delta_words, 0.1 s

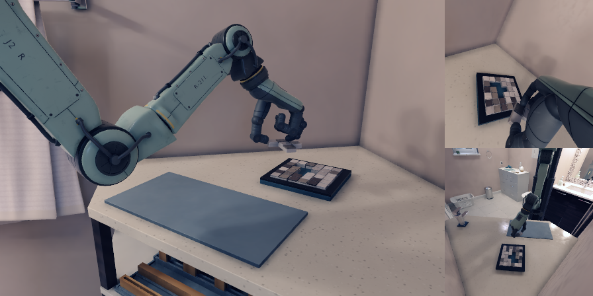R 133 234 763, -1 100 -1, 98 2 20, 26, tips 22 25 129, 22 87 131, 8 54 76, -13 51 68. Base. Camera 362, 0 31 95, 100 1 0

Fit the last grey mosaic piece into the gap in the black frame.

R right 28 up 6 away 33 cw 14 tipright 1 close 15t500512497i502488496m500500501r500500500 B500500500
